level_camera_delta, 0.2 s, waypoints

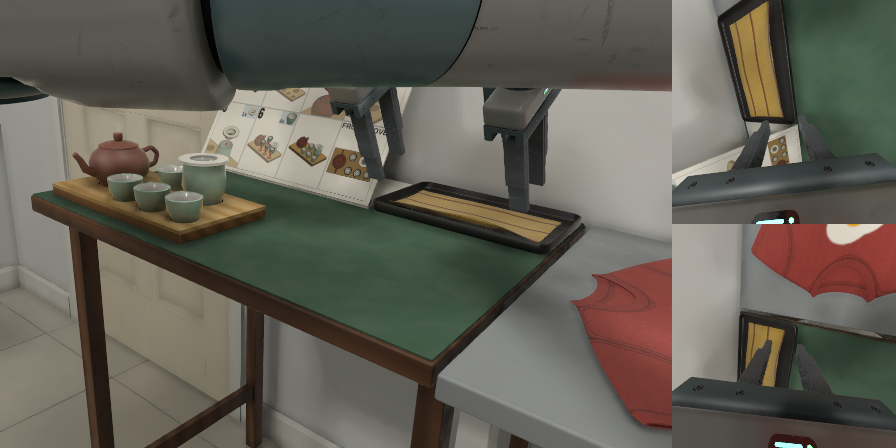R 264 180 712, 29 88 38, -53 48 -70, 45. L 88 178 844, 28 88 38, -52 48 -71, 53. Base. Camera 271, 2 32 95, 100 -6 0

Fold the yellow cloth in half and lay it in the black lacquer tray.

R478449474478499517515 L481451471478501517507
